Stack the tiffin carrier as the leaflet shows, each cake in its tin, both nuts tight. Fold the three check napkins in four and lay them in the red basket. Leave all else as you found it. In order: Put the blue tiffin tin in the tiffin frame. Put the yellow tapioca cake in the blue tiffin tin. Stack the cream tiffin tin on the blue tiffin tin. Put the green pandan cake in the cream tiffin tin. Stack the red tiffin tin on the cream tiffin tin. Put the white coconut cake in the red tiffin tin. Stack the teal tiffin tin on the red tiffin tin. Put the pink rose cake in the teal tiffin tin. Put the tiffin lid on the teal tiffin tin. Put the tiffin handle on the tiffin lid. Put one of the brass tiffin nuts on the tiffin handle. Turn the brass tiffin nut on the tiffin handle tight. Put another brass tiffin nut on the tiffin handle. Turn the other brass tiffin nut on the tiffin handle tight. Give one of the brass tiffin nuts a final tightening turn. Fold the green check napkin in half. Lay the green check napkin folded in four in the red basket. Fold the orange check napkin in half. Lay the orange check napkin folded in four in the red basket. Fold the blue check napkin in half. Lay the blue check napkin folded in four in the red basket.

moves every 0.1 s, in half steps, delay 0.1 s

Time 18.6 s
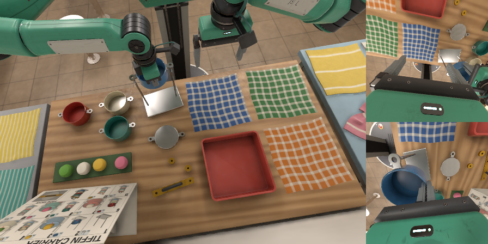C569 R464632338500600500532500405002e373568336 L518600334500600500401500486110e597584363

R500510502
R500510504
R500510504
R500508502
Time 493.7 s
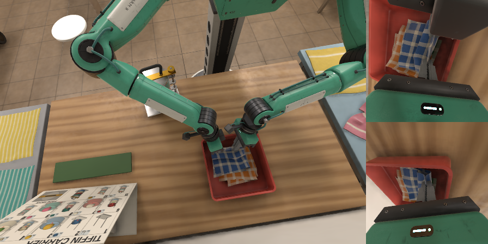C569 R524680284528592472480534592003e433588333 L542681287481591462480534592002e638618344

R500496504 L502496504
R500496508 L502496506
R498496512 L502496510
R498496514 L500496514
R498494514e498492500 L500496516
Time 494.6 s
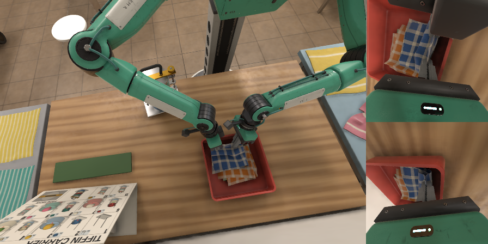C569 R524680288528592472480534592003e432587334 L542681290481591462480534592002e639618344

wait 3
R502496500 L502496500
R502496496 L502496496
R502496492 L502498492
R504498492 L504498490
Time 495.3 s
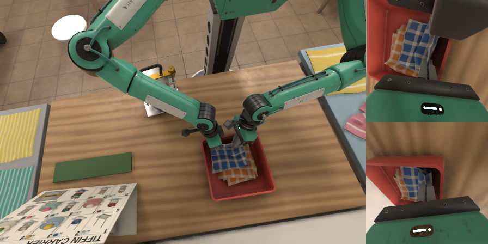C569 R524680287528592472480534592003e432587334 L542681290481591462481534592002e639618344

R504498492 L504498490
R504498490 L504496490
R504496490 L504498492
R504496490 L504498490
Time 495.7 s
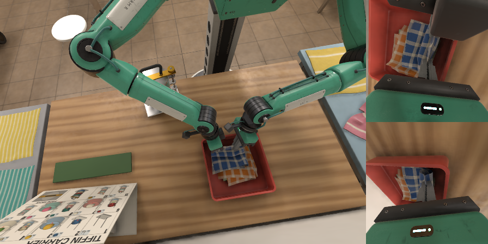C569 R524680285528592472480534592003e433587333 L542681287481591462480534592002e638618344

R504498490 L504498490
R502498492 L502496490
R502498494 L502496494
L502498498
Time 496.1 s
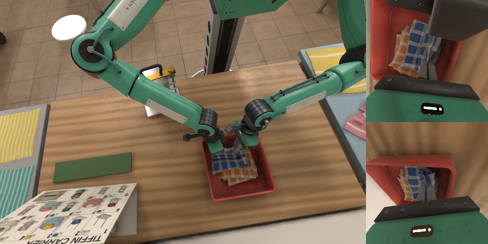C569 R525680282528592472480534592003e434587332 L542681285481591462481534592002e637617343

R502498500
L502498502
hold
hold
R502492500 L502492500
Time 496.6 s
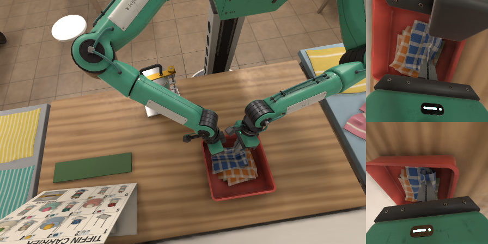C569 R525680282528592472480534592003e435587332 L542681284481591462481534592002e637617343

R502484498 L502484496
R502470492 L504470492
R504462488e504478494 L504460488
R504454484e504476494 L506456484
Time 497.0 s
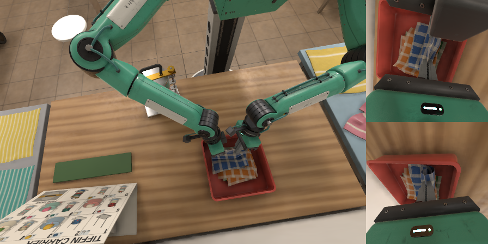C569 R525675280528592472480534592003e434585332 L543676282481591462481534592002e638615342

R506452482e504474494 L506454482
R504452482 L506454482
R504456480 L506454480
R506456478 L506456478
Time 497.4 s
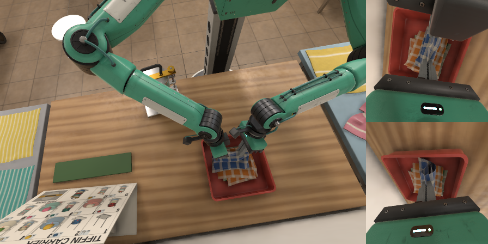C569 R526666276528592472480534592003e434580331 L543666278481591462481534592002e638610340

R506456478 L506456478
R506456476 L508456476e496472490
R506458474 L508456474e494472490
R506458472 L508458472e492474490
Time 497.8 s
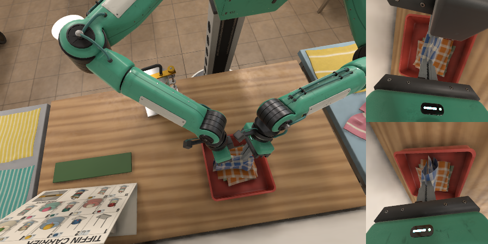C569 R527656269528592472480534592003e436576330 L544657272481591463481534592002e637604338

R506460472 L508462472
R506464470 L508464470
R508468466 L508466466
R507472460 L509472462
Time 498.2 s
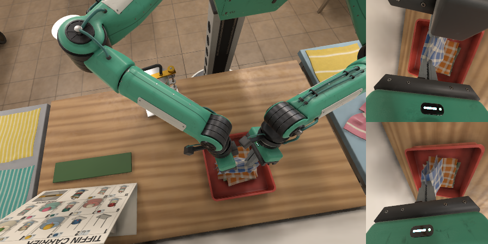C569 R528650263528592473480534592003e438574328 L545651266481591463481534592002e636600336

R507476458 L509478458
R507482458e528494484 L509482456
R507484456 L509486456
R507488460 L509488460
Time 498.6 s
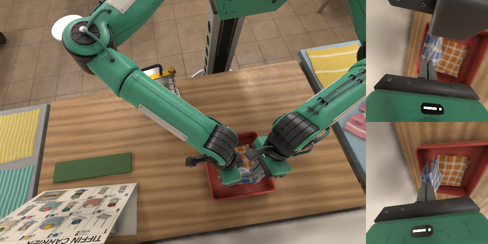C569 R529646254529592473480534592003e443573325 L547647256481591463481533592002e631597335

R508492466 L510492466
R506492476 L508492476
R504494486 L506494488
L504494496
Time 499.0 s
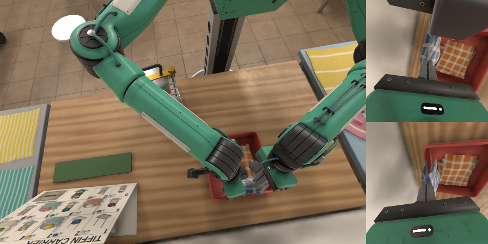C569 R530645248529592473480534592003e447573323 L548646251481591463481534592002e628596334

hold
hold
hold
hold
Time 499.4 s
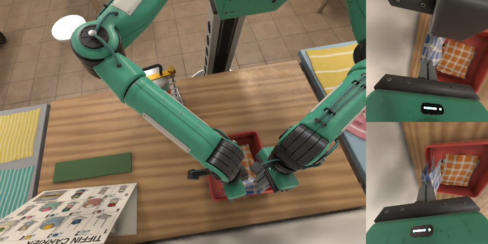C569 R530645248528592473480534592003e447573323 L548646250481591463481534592002e628596334

hold
hold
hold
hold
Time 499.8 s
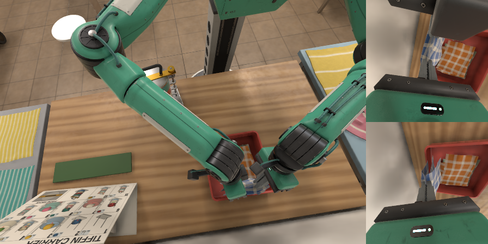C569 R530645248528592473480534592003e447573323 L548646250481591463481534592002e628596334

hold
hold
hold
hold
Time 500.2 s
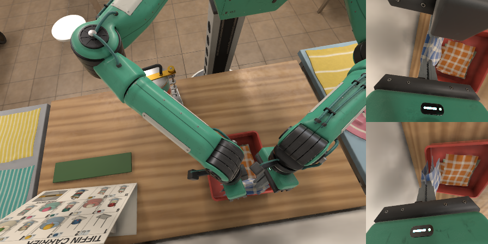C569 R530645248528592473480534592003e447573323 L548646250481591463481534592002e628596334

hold
hold
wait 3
R500500504 L502502504
R500506504 L502508506
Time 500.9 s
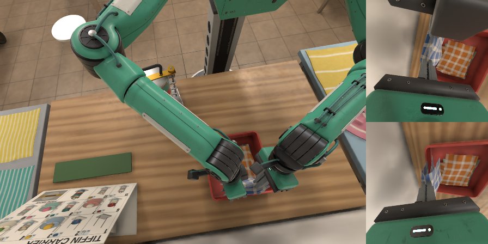C569 R530645248528592472480534592003e447573323 L548646250481591463481534592002e628596334

R500516508 L502516508
R502524510 L504524510
R502528512 L504528512
R500530514 L502528514
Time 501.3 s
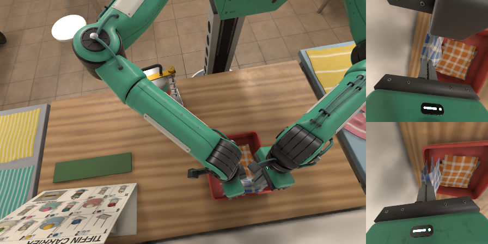C569 R530650249528592473480534592003e447576323 L548651252481591463481534592002e629599335

R498526520 L500526518
R498522524 L498524524
R498520526 L498522528
R496520528 L498520528e506510502
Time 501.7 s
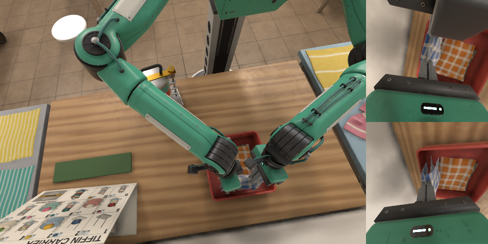C569 R530656254528592472480534592003e445578324 L547657256481591463481534592002e630603336

R496520528e494504504 L498520528e508508502
R496520528 L498518528
R498518526 L498520528
R498522528 L498522526
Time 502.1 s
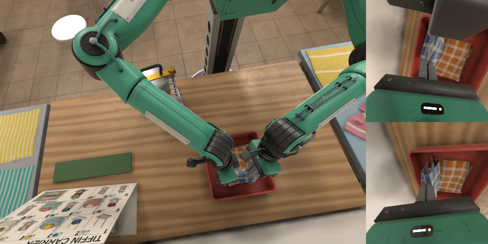C569 R529660258528592472480534592003e443578325 L547661261481591463481534592002e633605337

R496522526 L498522526
R496522526 L498522526
R496520524 L498522526
R498522526 L498522526
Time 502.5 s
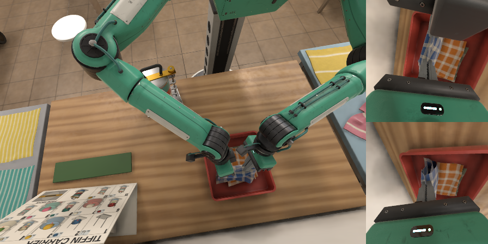C569 R528665263528592472480534592003e441581327 L546666266481591462481534592002e634608338

R498522526 L498522526
R498522526 L498522524
R496522526 L498522524
R496522526 L498522526
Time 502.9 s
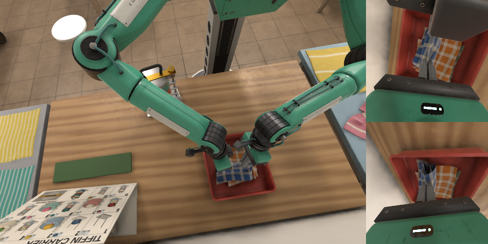C569 R527671269528592472480534592003e440583328 L545672271481591462481534592002e635611340

R498522526 L498522526
R498522524e498506502 L498522526
R496522524 L498522526
R496520524 L498522526
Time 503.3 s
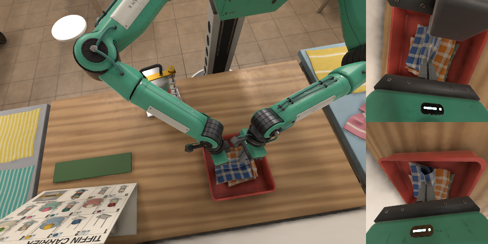C569 R527676273528592472480534592003e438585329 L544677276481591462481534592002e636614341

R498520524 L498520524
R498518522 L498518520
R500512516 L500512514
R500506510 L500506510
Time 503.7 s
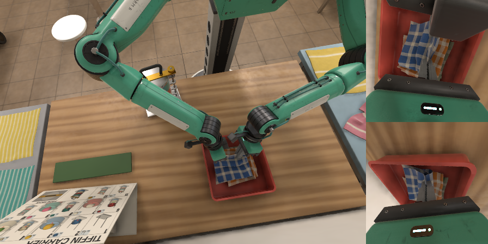C569 R526680276528592472480534592003e437587330 L544680279481591462481534592002e636617343

L502502506
L502500504
hold
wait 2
R500498506 L502498504
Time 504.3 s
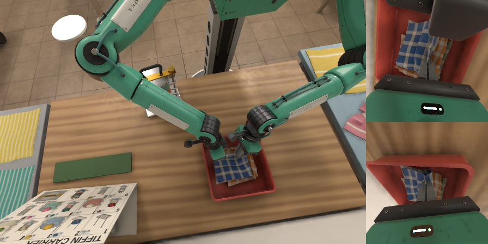C569 R526680277528592472480534592003e437587330 L544681279481591462481534592002e637617343

R500500508500500500520 L502498508500500500520
R500500514 L500500512
R498500518500500500529 L498500518500500500527e502498500
R498496522 L498498522
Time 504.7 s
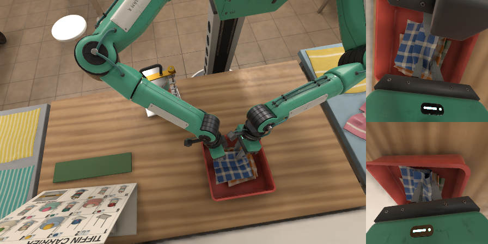C569 R526680279528592472480534592032e436587331 L543681281481591463481534592032e637617343

R496494524 L498494524
R498490524 L498490524
R498488522 L496488524
R500484520e496492502 L496482520
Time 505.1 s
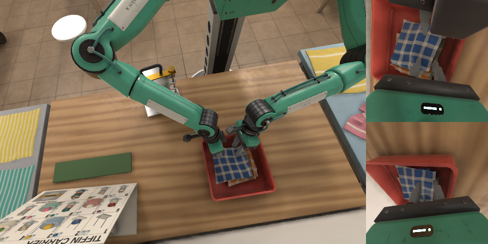C569 R525679283529592472480534592032e434587332 L543680286481591462481534592032e639617343

R498480516e498486500 L498480516
R500476512 L500476510
R500474508 L500476508
R502474508 L500474508
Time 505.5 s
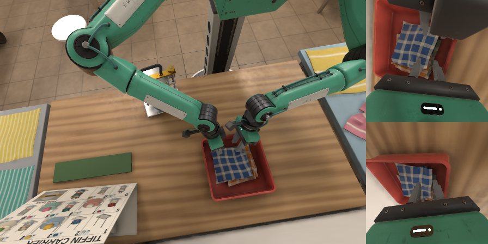C569 R525675286529592472480534592032e432584333 L542676288481591462481534592032e639616343

R500476508 L500476508
R500476508 L502476506
R502474506 L502474506
R502474506 L502474508
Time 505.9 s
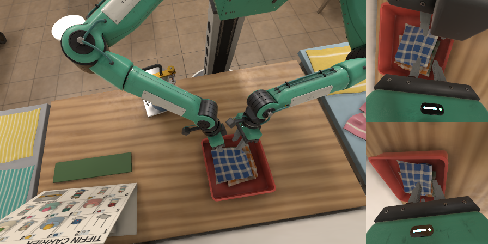C569 R525670287529592472480534592032e431582334 L542671289481591463481534592032e640614342

R500476506 L500474508
R500478508 L500478506
R502480506 L500480506
R502484504 L500486504
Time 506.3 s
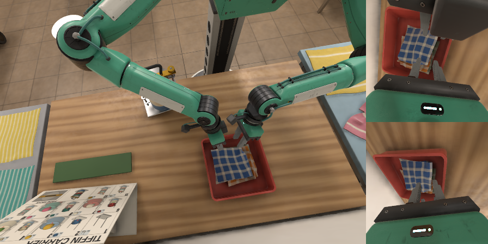C569 R524666288528592472480534592032e429581335 L542667290481591463481534592032e641612342

R502488504 L502490504
hold
L502496502
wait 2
R496490504e500492500 L512492508
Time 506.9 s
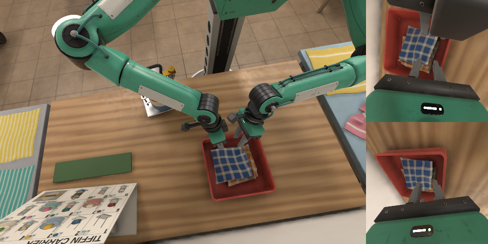C569 R524665288528592472480534592032e429580335 L542665290481591463481534592032e641612342

R488480508500500502511e494482504 L526482516500500500510
R476462512504500506500 L548468527506500498500
R468450518508498510532 L567458539512502494529e556468505
R462442521514498514500 L579450545520502490500
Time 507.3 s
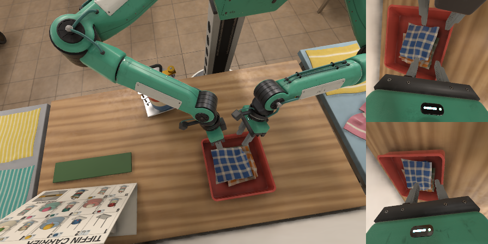C569 R521659289526593474479531593053e426575338 L549661294482592465481532593053e650608343

R456442523518498520524 L583448549526504488525
R454438523520498522500 L587446549528504486500
R454438525520498522524 L587446551528504486524
R456438525520498522500 L587446551528504486500
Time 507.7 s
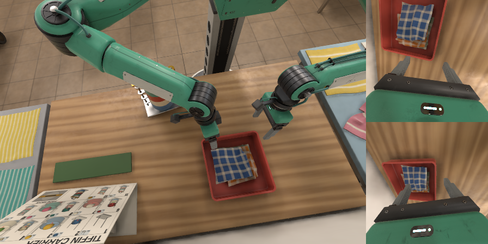C569 R512648294514598487475517595099e423568341 L566651303490598481486517597099e661600345

R458438523518498520500e500462504 L585448551526502486500
R460442521514498516500 L579450545522502488500
R466450516510500512500 L567456539516502492500
R478466512 L546468527
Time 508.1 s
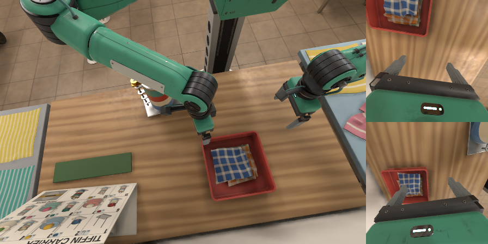C569 R503636298502600498472503596110e422562343 L582641313498600497489503599110e671593349

R486476506502500504500 L530480518
L514492508
L504496504
R502498502
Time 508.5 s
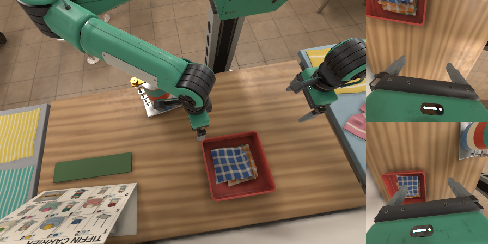C569 R500632299500600500472500596110e421561344 L588637315499600499489501599110e674592351

hold
hold
hold
hold
